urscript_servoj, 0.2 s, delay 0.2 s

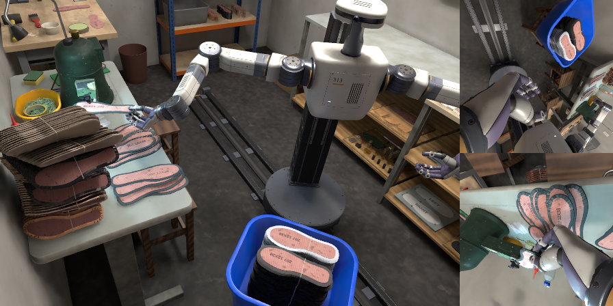R joints 78 103 -90 90 -147 87 102, 244 -845 905, -28 -95 12, -3 -12 -99, 0, tips 14 36 124, 21 50 125, 5 51 125, -13 49 122, -28 49 109. L joints 77 74 -78 100 -39 79 -99, 437 229 918, -39 -92 2, -20 10 97, 40, tips 15 -19 124, 21 -74 125, 4 -74 125, -13 -74 122, -28 -77 109. Torso joints 538. Base. Camera 1386 -457 1706, -76 1 -65, -4 100 6
servoj([1.3604, 1.7947, -1.5716, 1.5713, -2.5715, 1.5117, 1.7850]) # right
rq_move(255) # right
set_thumb([0.014, 0.036, 0.124]) # right
set_index([0.021, 0.050, 0.125]) # right
set_middle([0.005, 0.051, 0.125]) # right
set_ring([-0.013, 0.049, 0.122]) # right
set_little([-0.028, 0.049, 0.109]) # right
servoj([1.3433, 1.2923, -1.3696, 1.7481, -0.6856, 1.3867, -1.7289]) # left
rq_move(149) # left
set_thumb([0.015, -0.019, 0.124]) # left
set_index([0.021, -0.074, 0.125]) # left
set_middle([0.004, -0.074, 0.125]) # left
set_ring([-0.013, -0.074, 0.122]) # left
set_little([-0.028, -0.077, 0.109]) # left
set_torso([0.538])
set_base([0.000, 0.000, 0.0000])

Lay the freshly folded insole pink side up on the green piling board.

servoj([1.3561, 1.7981, -1.5685, 1.6101, -2.5692, 1.5566, 1.8146]) # right
set_thumb([0.016, 0.051, 0.119]) # right
set_index([0.020, 0.042, 0.122]) # right
set_middle([0.005, 0.049, 0.124]) # right
set_ring([-0.012, 0.047, 0.121]) # right
servoj([1.3430, 1.2931, -1.3695, 1.7481, -0.6851, 1.3868, -1.7297]) # left
set_thumb([0.016, -0.019, 0.124]) # left
set_middle([0.004, -0.075, 0.125]) # left
